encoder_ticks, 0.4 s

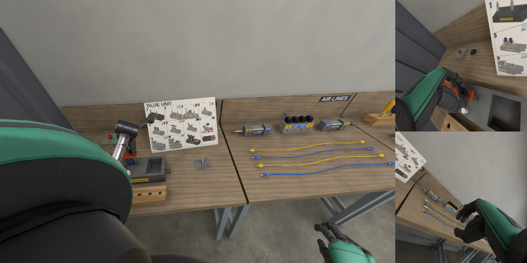R joints 20 74 -79 131 -66 -54 109, 365 -168 184, 70 11 -71, 65 31 69, 19, tips 15 30 124, 24 64 125, 6 64 125, -10 40 66, -22 39 59. L joints -11 15 37 117 -10 -93 52, 277 563 168, 0 1 -100, -9 -100 -1, 22, tips 15 -28 124, 24 -65 125, 6 -65 125, -10 -43 56, -22 -42 51. Torso joints 418. Base. Head 34 40. Camera 73 48 667, 63 44 -64, 56 -83 0
2272,2890,1146,3541,1302,1432,3284,19,15,30,124,24,64,125,6,64,125,-10,40,66,-22,39,59,1918,2224,2466,3383,1933,986,2634,22,15,-28,124,24,-65,125,6,-65,125,-10,-43,56,-22,-42,51,418,0,0,2048,2439,2499

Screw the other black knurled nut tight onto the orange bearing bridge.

2271,2890,1146,3542,1301,1430,3283,20,15,30,124,24,64,125,6,64,125,-10,40,66,-21,39,59,1846,2242,2507,3406,2076,1085,2483,7,16,-40,121,23,-58,124,6,-60,123,-10,-43,56,-21,-42,51,418,0,0,2048,2438,2499
